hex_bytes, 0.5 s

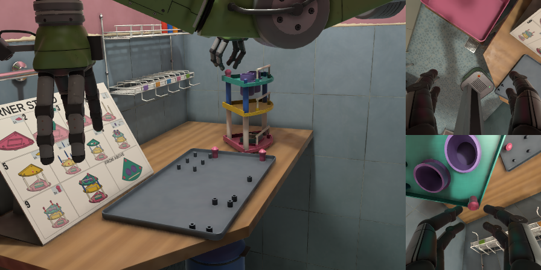R 75 126 1359, -16 96 25, -83 0 -56, 37, tips 19 -26 146, 18 27 146, -18 26 146, -18 -26 147. L -182 140 517, 0 100 0, -10 0 99, 126, tips 18 74 147, 18 -74 147, -18 -74 147, -18 74 147. Base. Camera 409, -1 27 96, 100 4 0

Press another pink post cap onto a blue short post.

B9785454E8F77EBB31B548008008008008008008008008008008008007FD7FD7FF800800800000800800800800800800800800800800800800800800800
